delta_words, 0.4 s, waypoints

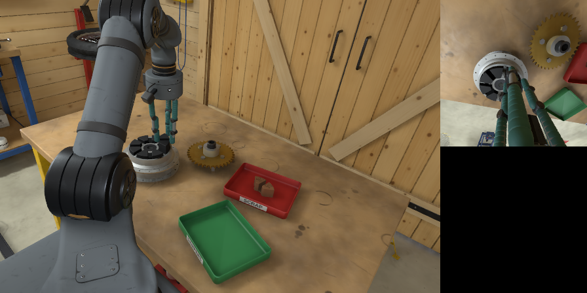R -128 479 785, 0 100 0, 92 0 39, 37. Camera 1443, 4 54 84, 100 -8 0

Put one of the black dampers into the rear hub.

R down 9 close 37
